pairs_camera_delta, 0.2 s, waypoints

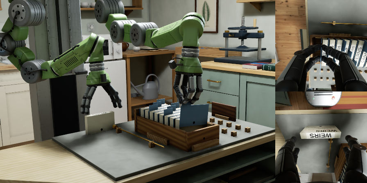R -143 65 1447, 11 99 8, 81 -13 57, 126, tips 18 -74 147, 18 74 146, -18 74 146, -18 -74 146. L 170 29 1254, -5 99 13, -58 -14 80, 0, tips 18 7 146, 18 -6 146, -18 -7 146, -18 6 146. Base. Camera 446, -3 -98 -19

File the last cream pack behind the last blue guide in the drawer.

R: position x=+0 y=+0 z=+0 thumb thumb_x=+0 thumb_y=+1 thumb_z=+0 index index_x=+0 index_y=+0 index_z=+0 middle middle_x=+0 middle_y=+0 middle_z=+0 ring ring_x=+0 ring_y=+0 ring_z=+0 | L: position x=-4 y=+7 z=-2 rotation rx=+1.5 ry=+0.5 rz=-2.7 thumb thumb_x=+0 thumb_y=-8 thumb_z=-4 index index_x=+0 index_y=+13 index_z=-7 middle middle_x=+0 middle_y=+12 middle_z=-5 ring ring_x=+0 ring_y=-12 ring_z=-6 | base forward=+0 left=+0 turn_left=+0.0
